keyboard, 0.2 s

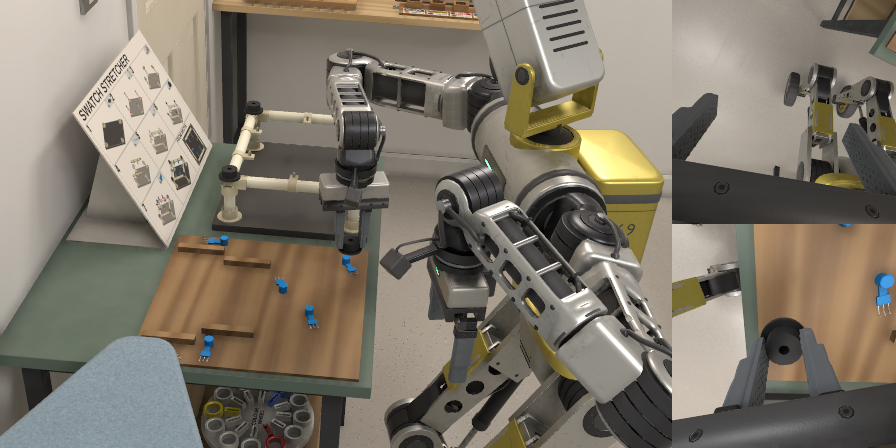R 68 822 1263, 0 100 0, -98 0 -18, 29. L 175 696 850, 0 100 0, -11 0 99, 110. Base. Camera 920, 3 53 85, 100 -5 0

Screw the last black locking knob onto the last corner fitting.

R> r10 w23 q18 x29
